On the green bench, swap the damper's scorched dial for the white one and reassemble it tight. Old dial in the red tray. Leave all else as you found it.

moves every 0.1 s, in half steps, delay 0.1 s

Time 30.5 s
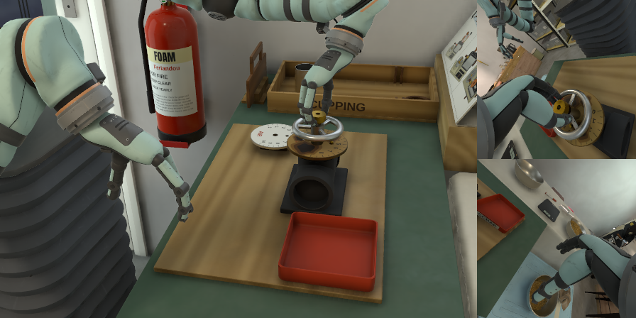C531 R469591382500600500593500463081t513490603i518589604m503590605e397591358 L529605466500600500578501563031t513483605i518439606m503439606e489563517

L498496500502512500500
hold
hold
L496498500500496500500t499497500i500503500m500504500
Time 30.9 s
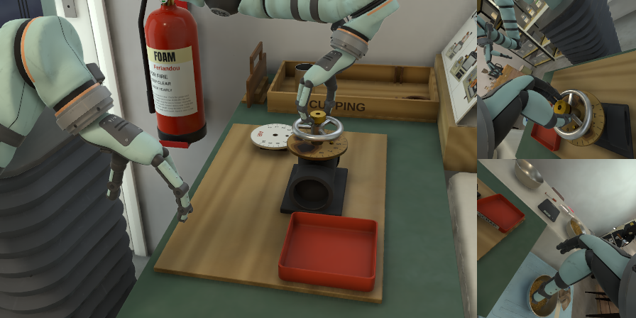C531 R469590382500600500593500463081t513490603i518589604m503590605e397591358 L529605466500600500584500554031t513483605i518439606m503439606e490561515

L496498500500488500500t499494500i500506500m500506500
L496496500500472500500
L496496500500452500500t500499500i500506500m500506500
L496498500500428500500i500506500m500506500e474540560
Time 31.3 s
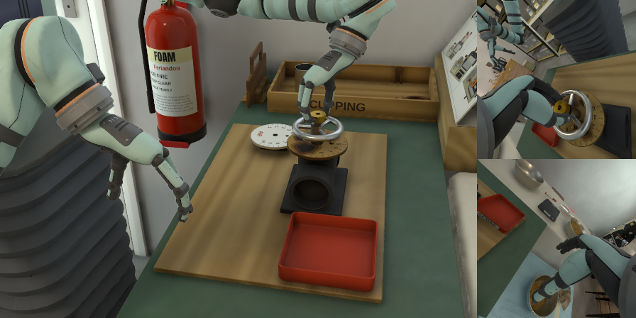C531 R469591382500600500593500463081t513490603i518589604m503590605e397591358 L529605466500600500578500563024t512480605i518443606m503444606e489563518

L496498500500406498500t501500499i500501499m500504499
L498498502500396498500t501492499i500503499m500501499
L498498502498396500500t502487497i500505498m500502498e459536565
L498498502498396500500t502485497i500507498m501504498
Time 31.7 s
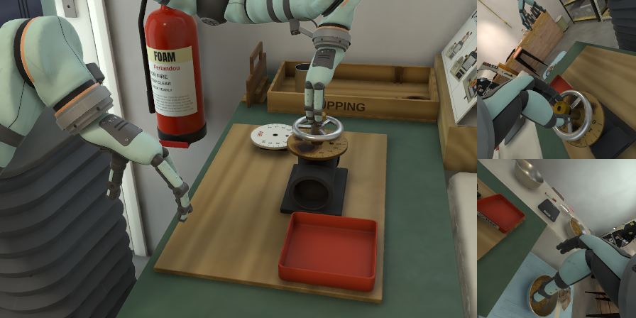C531 R469590382500600500593500463081t513490603i518589604m503590605e397591358 L529605465500600501522499598023t512481605i518445605m503446606e482572534

L498496500498396500500t502487497i499508498m501505498e469522538
L498496498500396500500m501506498
L498498500500396500500t502489498e484522499
L498498500500396498500
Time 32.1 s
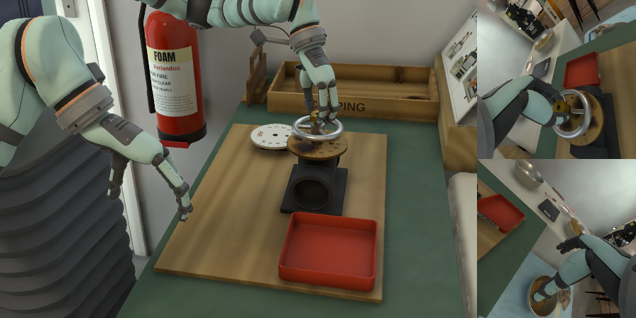C531 R469590382500600500593500463081t513490603i518589604m503590605e397591358 L529605465499600501438499578021t512478604i518445606m504444606e475578542

L498496500500394498500
L498496500500394498500
L498498500500396500500
L498496502502394500500e485546385
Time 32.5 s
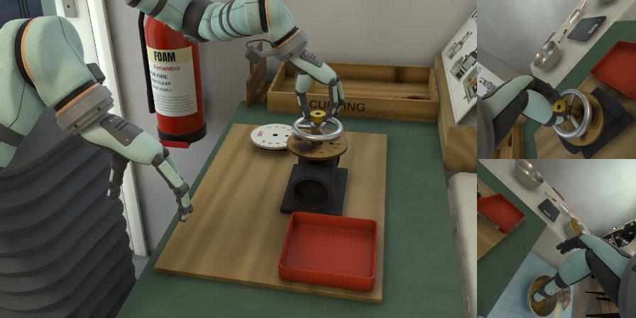C531 R469591382500600500593500463081t513490603i518589604m503590605e397591358 L530605465499600499400499509021t513478605i518444606m504444606e474585529

L498496500504396500500
L498496500504410500500
L496496500502426500500t499489497
L496496500502456498500
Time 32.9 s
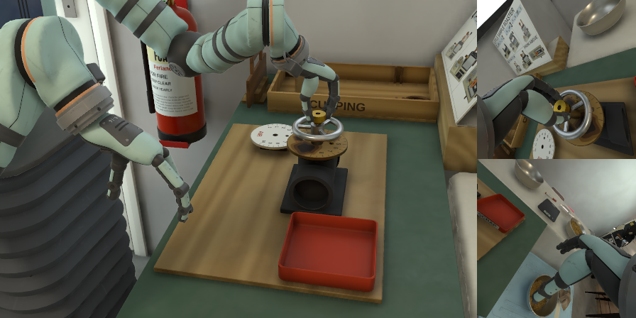C531 R469591382500600500593500463081t513490603i518589604m503590605e398591358 L530605466499600499416499446021t513479605i518445606m504445606e469592508

hold
hold
hold
L496496500502504502500t500492498i500507498m500505498
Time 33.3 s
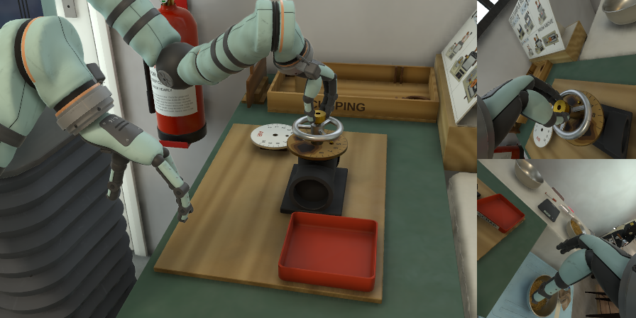C531 R469590382500600500593500463081t513490603i518589604m503590605e397591358 L530605465500600499428499431021t512478605i518445606m504445606e466592499

L496496500502512502500t500497499i500502499m500502499
L496496500500528500500t500501500i500499500m500499500
L496496500500548500500t500501500m500498500e530486580
L496496502500574500500t500502500i500498500m500498500
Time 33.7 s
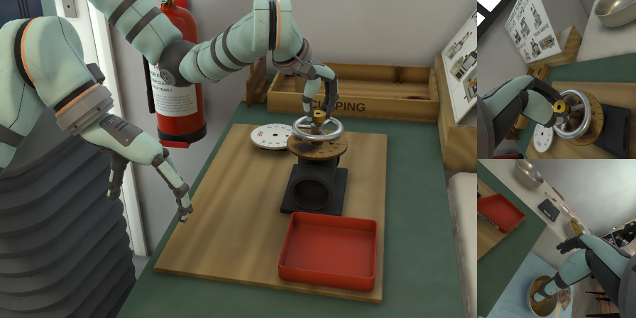C531 R469591382500600500593500463081t513490603i518589604m503590605e397591358 L530605465500600500421500439023t512479605i518444606m503443606e467592504

L496498502500594500500t500503500i500498500m500498500
L496498500500602502500t500505500i500494500m500495500
L498496500500604502500t500503500m500496500
L498496502498606502500i500497499m500498499
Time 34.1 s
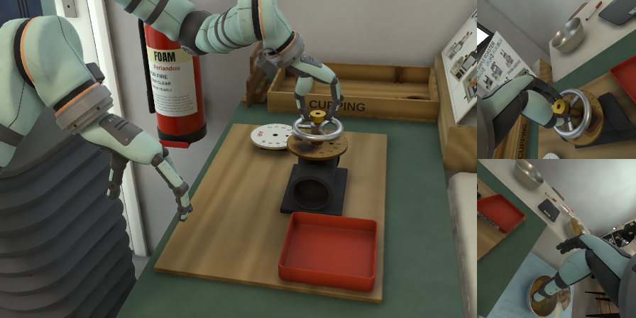C531 R469590382500600500593500463081t513490603i518589604m503590605e397591358 L529605465500600501400500501029t512482605i518440606m503440606e475584529

L498496502498606502500i500500499
L498494502498604500500
L498496502498604500500i500501500e509478513
L500496502498606500500
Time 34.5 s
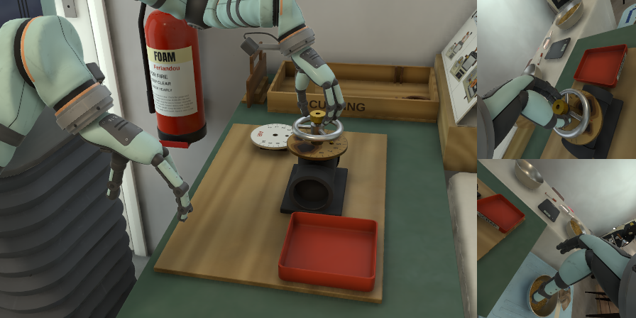C531 R469590382500600500593500463081t513490603i518589604m503590605e397591358 L529606466500600502439498579033t512484605i518438605m503438605e476575544

L500494500498604500500t501499500
L500496500498604500500e532482447
L498496500500604500500
L496494498500604500500
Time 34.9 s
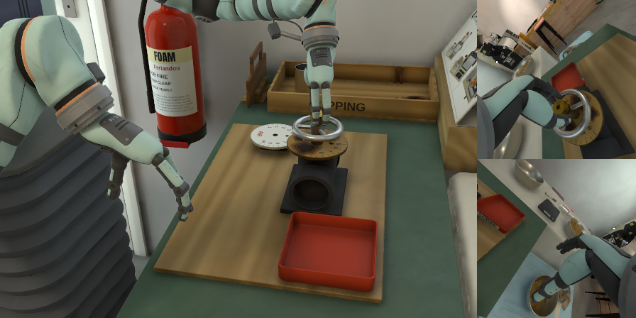C531 R469590382500600500593500463081t513490603i518589604m503590605e397591358 L529606466500600501505499600032t513483605i518438605m503438605e481571538

L498494500500602500500
L498496500500590500500
L498496500502574500500
L498496500502544500500
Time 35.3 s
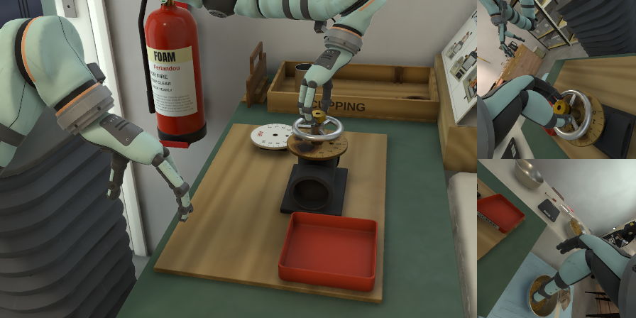C531 R469591382500600500593500463081t513490603i518589604m503590605e397591358 L529605466500600499572501569032t513483605i518438605m503438605e489563521

hold
L496496502
hold
Lt500497500i500502500m500503500
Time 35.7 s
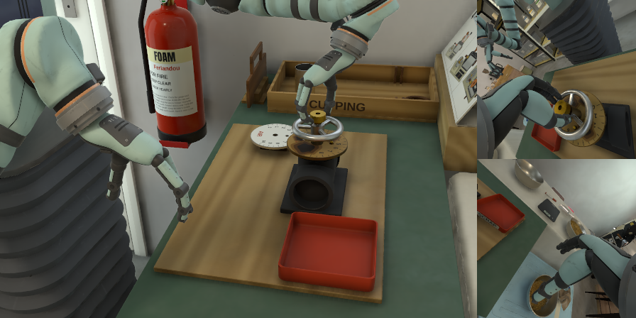C531 R469590382500600500593500463081t513490603i518589604m503590605e397591358 L529605466500600500584500554032t513483605i518438605m503438605e490560515

L496498500500496500500t500495500i500504500m500505500
L496498500500490498500t500495500i500504500
L498498500500474498500t500500499i500504500m500505500
L496496500500454500500i500504500m500505500
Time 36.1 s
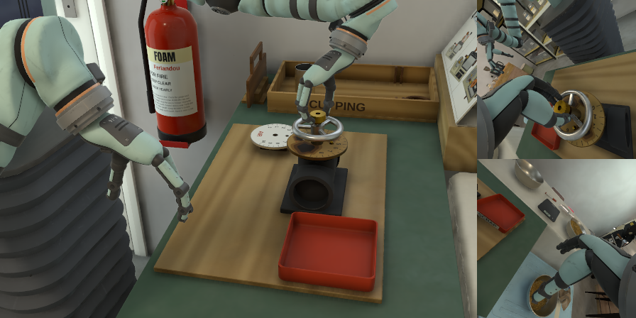C531 R469591382500600500593500463081t513490603i518589604m503590605e397591358 L529605466500600500582500557026t513481605i518442605m503442605e490561517

L496496500500430500500i500504500m500505500
L496496500500410500500i500505500m500501500
L498498502500402500500t500501500i500505500m500500499e464538575
L498498502498400500500t500498500i500501500m500502499
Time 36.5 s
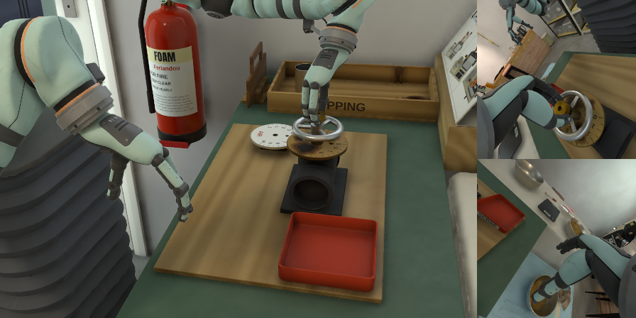C531 R469590382500600500593500463081t513490603i518589604m503590605e397591358 L529605466500600501544499590024t513482604i518446605m503445606e485567530

L500498502498400500500t501494500i499503499m500504499
L502498502498400500500t501490499i499505498m500506499e471516542
L500498502500400498500t501490498i499506497m500506498
L500498502500402498500t500492498i499507498m500506498e485516509
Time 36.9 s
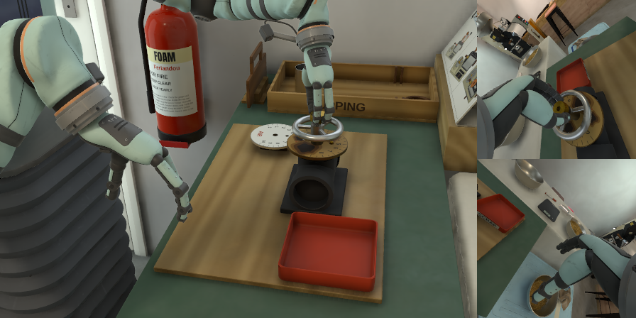C531 R469590382500600500593500463081t513490603i518589604m503590605e397591358 L529605465499600501460499592021t513479604i518446605m503444606e477573544

L500498502500400500500
L500496502500400500500
L500496504500400498500m501507498e502530450
L498498504500398498500t499494499
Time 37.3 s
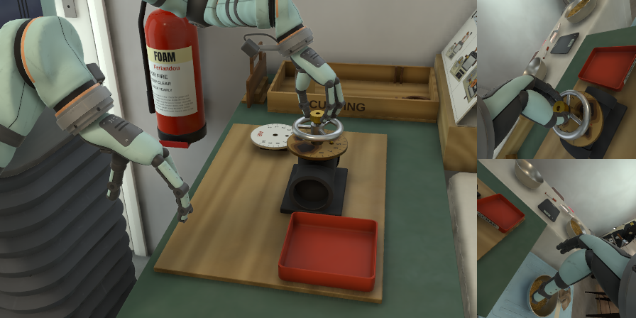C531 R469591382500600500593500463081t513490603i518589604m503590605e397591358 L529605465499600500412499548021t514478604i518446605m503444606e477576542

L498498504502398500500
L498496504502402500500
L496496504504412500500
L496496504504428500500
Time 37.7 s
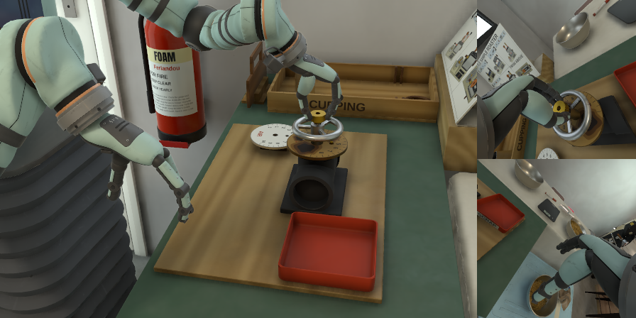C531 R469591382500600500593500463081t513490603i518589604m503590605e397591358 L530605465499600498404499473021t514479604i518446606m503445606e476584524

L494498502502460500500
Lt498492498
L494498502502498500500
hold
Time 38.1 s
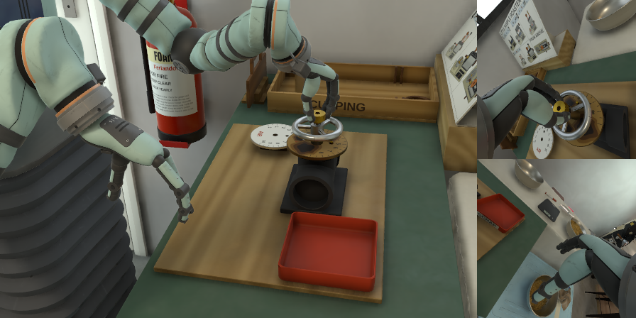C531 R469591382500600500593500463081t513490603i518589604m503590605e397591358 L530605465500600499418499443021t514479604i518446605m503445606e472589510

L496496502500500500500
hold
Lt497493498
hold
Lt497494498i500505498m500505498
L494496500502504500500t499497499i500502499m500502499
L492496501504510500500t501500500i500499500m500499500
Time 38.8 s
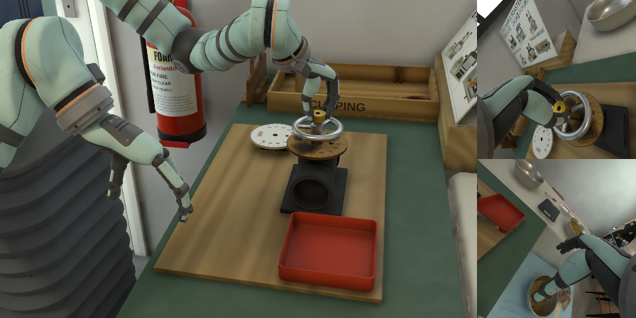C531 R469591382500600500593500463081t513490603i518589604m503590605e397591358 L530605465500600499418499443021t514479604i518446605m503445606e472589510

L492496503502524500500t500501500m500499500
L494498502500542500500t500502500i500499500m500499500
L496498500500566502500t499503500i499499500m500498500
L496498500502588502500t500505500i499496499m500496499
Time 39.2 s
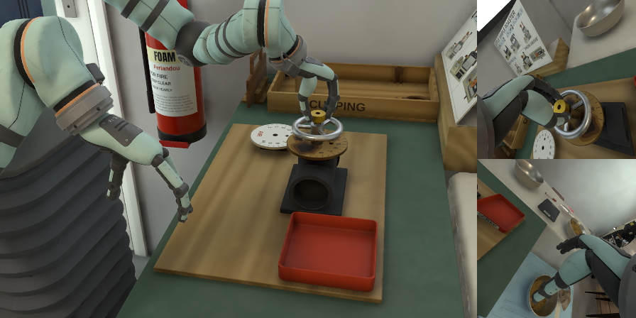C531 R469590382500600500593500463081t513490603i518589604m503590605e397591358 L530605465501600499409500458025t514480604i518443606m503443606e474587518

L496496500500598502500t499503500i500495499m501494499
L498496500500600502500t499501500m500496499
L498496502500600500500i500498500m500499500
L498496502498600500500m500501500
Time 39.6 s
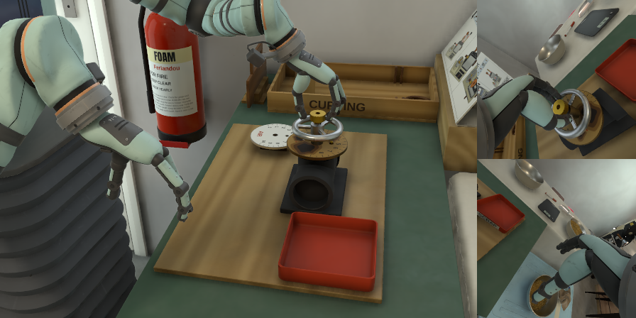C531 R469590382500600500593500463081t513490603i518589604m503590605e397591358 L529605465499600501404499528033t513483604i518438605m504437605e477577538

L498496502498600500500i500501501
L498496502498600500500
L500496502500600500500i500501500e515486487
L500496502500600500500
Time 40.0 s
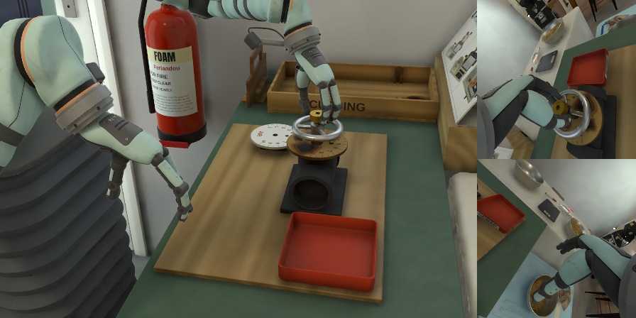C531 R469590382500600500593500463081t513490603i518589604m503590605e397591358 L529605466500600501458499591032t513483604i518438606m504438605e479570545

L498496500500600502500
L498496500500600502500
L498496498498600500500
L498496498498598500500
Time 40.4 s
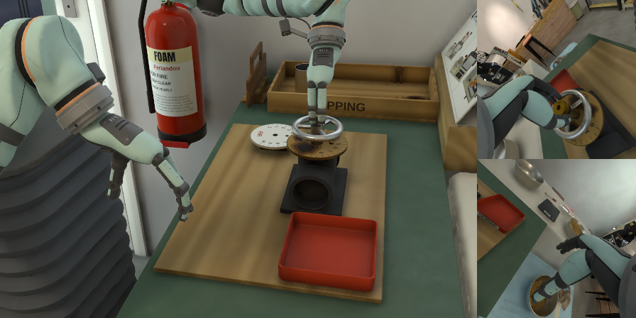C531 R469590382500600500593500463081t513490603i518589604m503590605e398591358 L529605466500600501524499597032t513483604i518439605m504438605e484567536

L496496500500588500500
L496496500502576498500
L498496500502548498500
hold
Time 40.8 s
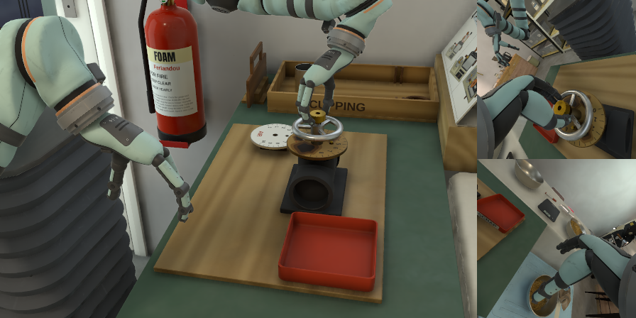C531 R469591382500600500593500463081t513490603i518589604m503590605e397591358 L529605466500600499580501560032t513483604i518439605m504438605e490561519

L496496502502502500500
hold
Li500502500m500502500
L498498502502496500500t500496501i500505500m500505500
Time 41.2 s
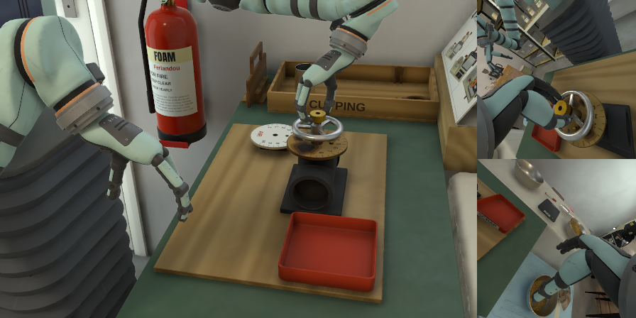C531 R469590382500600500593500463081t513490603i518589604m503590605e397591358 L529605466500600500584500554032t513483604i518439605m504438605e491560516

L498498502500492500500m500505500
L496496502500478498500t500496500i500505500m500505500
L496496500500460500500t500501500i500505500m500505500
L496498500500436500500i500505500m500505500
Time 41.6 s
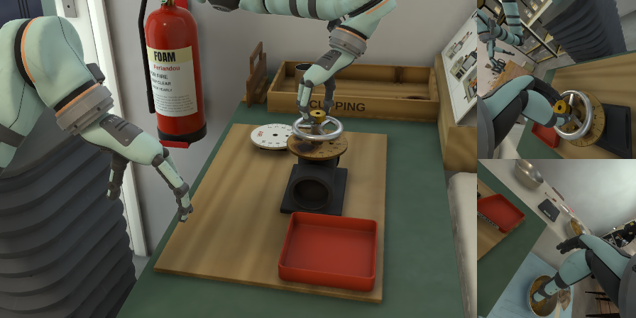C531 R469591382500600500593500463081t513490603i518589604m503590605e397591358 L529605466500600500579500561025t513481605i518443605m504443605e490561519

L496498500500414500500t500499500i500501500m500501500
L498496502498406500500t500493499i500502499m500501499e466536575
L500498502498404500500t501489498i500504498m500503498
L500498500500402500500t501488497i500507498m500505498
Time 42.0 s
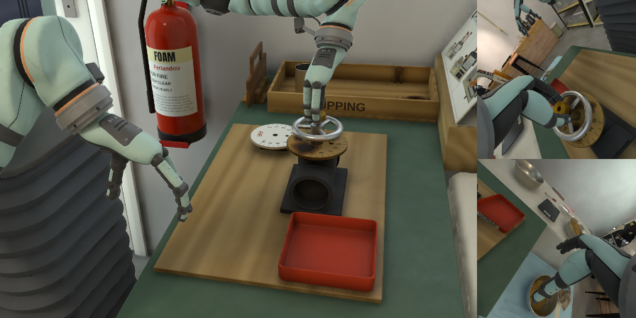C531 R469590382500600500593500463081t513490603i518589604m503590605e397591358 L529605466500600501531499595024t513481605i518445606m504444606e485567534

L498496500500402498500m500506498
L498496500498404498500e479510536
L500498500498402500500t500491498i499508498
L500496500500402500500
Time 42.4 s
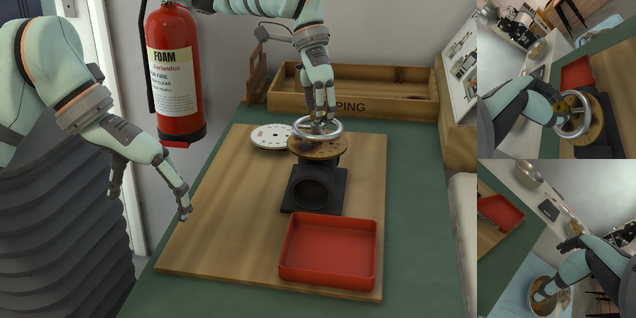C531 R469590382500600500593500463081t513490603i518589604m503590605e397591358 L529605465500600501458499591021t513478604i518446605m503444606e479570546

L498496500500402498500e498522476
L498498502500402498500
L498498502500402500500
L498496502502402500500
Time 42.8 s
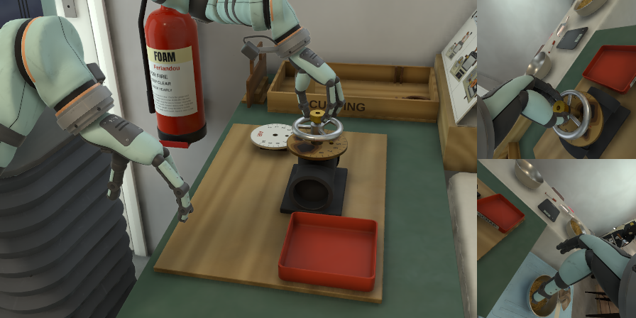C531 R469591382500600500593500463081t513490603i518589604m503590605e398591358 L529605465499600500407499538021t513478604i518446605m503444606e478574542

L498496504502402500500
L496496504502412500500
L496496502504426498500
L496498502504454498500
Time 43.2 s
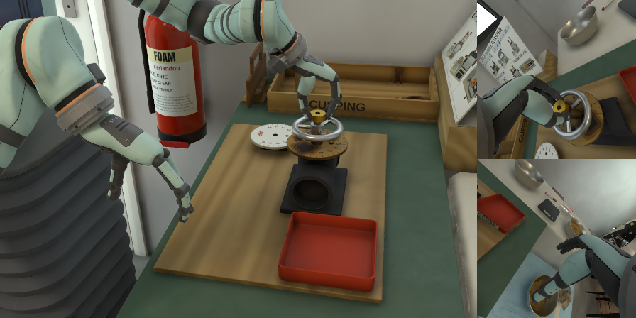C531 R469591382500600500593500463081t513490603i518589604m503590605e397591358 L530605465499600499406499467021t513478604i518445606m503444606e479580525

L494498502502484500500
hold
hold
L496496502500500500500
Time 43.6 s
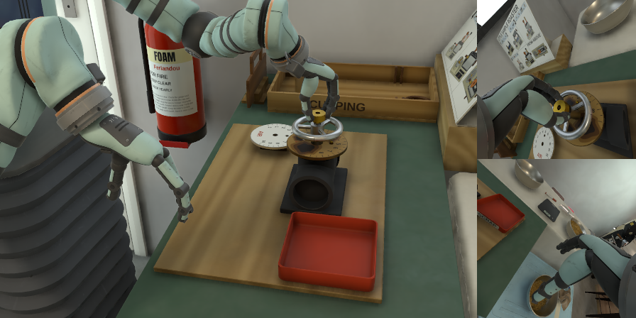C531 R469591382500600500593500463081t513490603i518589604m503590605e397591358 L530605465500600499414500449021t513479604i518445606m503444606e477583518

hold
hold
hold
L496496502500500500500
hold
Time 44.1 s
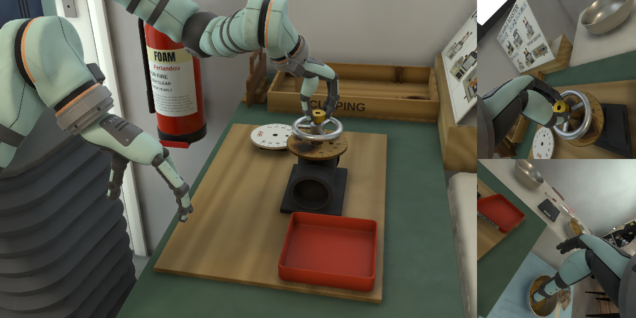C531 R469591382500600500593500463081t513490603i518589604m503590605e397591358 L530605465501600499414500448021t513479604i518445606m503444606e477583518

hold
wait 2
L496496500502504502500t499495499i499505499m500503499
L496498500504512502500t500499500i500501500m500501500
L494498502502528502500t500501500i500499500m500499500
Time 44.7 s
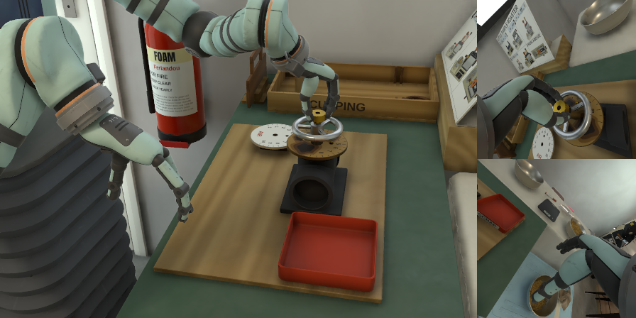C531 R469591382500600500593500463081t513490603i518589604m503590605e397591358 L530605465500600499413500450022t513479604i518445606m503444606e477583518

L494496502502546500500t500502500i500498500m500498500
L496498500500568500500t500503500i500498500m500498500
L496498500500586502500t500503500i500498500m500497500
L496496502500596502500t500503500i500497500m500496500
